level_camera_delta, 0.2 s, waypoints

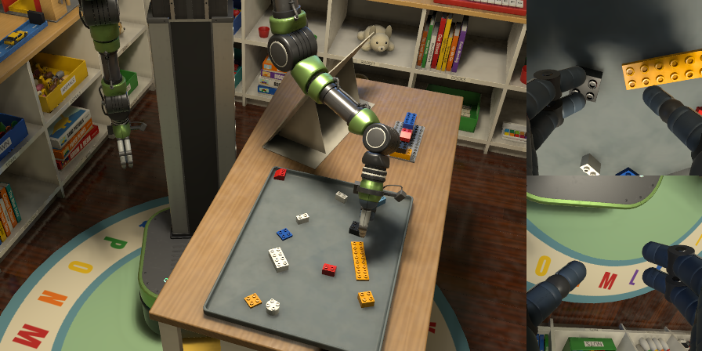R -454 1362 1650, 10 92 -37, 23 -39 -89, 45, tips 0 -32 145, 12 30 147, -12 30 147. L 277 1134 1131, 0 100 2, -30 2 -96, 46, tips 0 32 145, 12 -31 147, -12 -31 147. Base. Camera 1989, 1 65 76, 100 -1 0

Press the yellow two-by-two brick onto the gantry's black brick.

R500500501499500500501t500499500i500500500m500500500 L472505434498474500501t500500500i500500500m500500500 B500500500
